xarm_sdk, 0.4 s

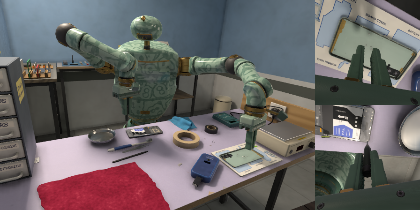R 495 -91 100, 1 -1 -100, 65 -76 1, 11. L 699 377 54, 11 3 -99, 57 -82 4, 12. Base. Camera 1282 -34 419, -94 9 -34, 8 100 5
right.set_servo_cartesian([495.0, -91.2, 99.9, 179.5, -0.1, 40.2])
right.set_gripper_position(86)
left.set_servo_cartesian([699.3, 376.8, 54.1, 177.8, -6.2, 35.0])
left.set_gripper_position(94)
base.move(0.0, 0.0, 0.0)

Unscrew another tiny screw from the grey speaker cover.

right.set_servo_cartesian([494.7, -91.0, 106.0, 179.7, -0.4, 9.8])
right.set_gripper_position(0)
left.set_servo_cartesian([699.0, 376.8, 54.5, 177.7, -6.3, 35.0])
base.move(0.0, -0.1, 0.0)
